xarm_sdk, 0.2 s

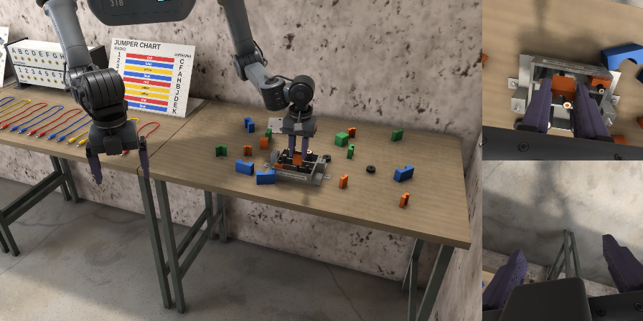R 565 -80 259, 0 0 -100, 0 -100 0, 94. L 342 412 111, 0 0 -100, -54 -84 0, 28. Base. Camera 1351 55 775, -83 14 -55, 19 98 -3
right.set_servo_cartesian([564.7, -80.4, 259.3, 180.0, 0.0, 0.0])
right.set_gripper_position(850)
left.set_servo_cartesian([341.8, 412.1, 110.6, -179.9, -0.1, -32.4])
left.set_gripper_position(253)
base.move(0.0, 0.0, 0.0)

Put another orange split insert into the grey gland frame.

left.set_servo_cartesian([341.4, 412.1, 105.3, -179.9, -0.1, -32.3])
left.set_gripper_position(10)
base.move(-0.1, 0.0, 0.0)
